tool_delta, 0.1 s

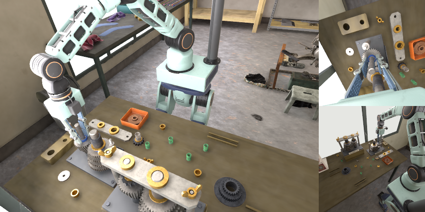R -326 517 478, 0 100 0, 49 0 87, 28. Base. Camera 649, -5 64 77, 100 7 0

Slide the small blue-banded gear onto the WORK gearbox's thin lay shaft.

R500500501500500500512 B500500500
